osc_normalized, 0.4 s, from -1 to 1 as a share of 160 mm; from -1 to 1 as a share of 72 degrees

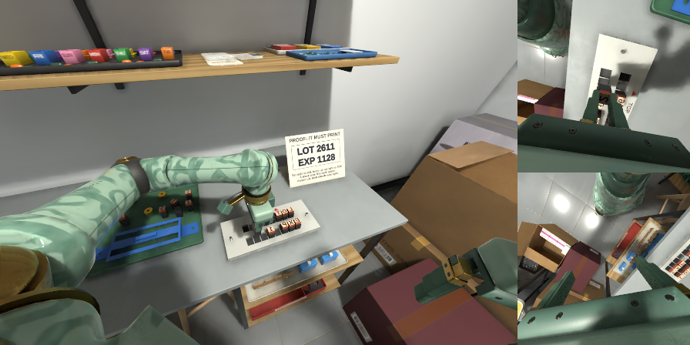R 328 -199 1057, -1 0 -100, 0 100 0, 110. L 415 167 904, 0 0 -100, 70 71 0, 17. Base. Head 26 40. Camera 159 37 1343, 69 33 -64, 43 -90 0

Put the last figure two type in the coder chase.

[0.000, 0.000, 0.000, 0.000, 0.000, 0.000, -1.00, -0.007, -0.003, -0.025, 0.000, 0.000, 0.000, 1.00, 0.000, 0.000, 0.000, 0.000, 0.000]
